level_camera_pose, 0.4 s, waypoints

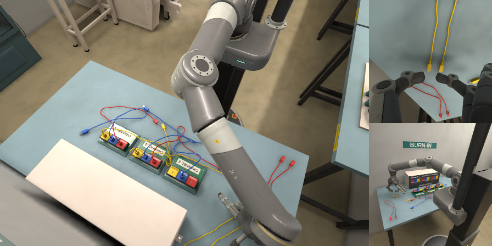R 234 771 30, 10 99 5, -52 0 85, 23, tips 0 -24 158, 30 123 159, 0 22 160, -30 125 157. Base. Camera 839, 1 87 49, 100 -1 0
R559693258510599505448500585023t500500500i500500500m500500500r500500500 B500500500

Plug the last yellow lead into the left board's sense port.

R557705256526596514455499589023i500503497
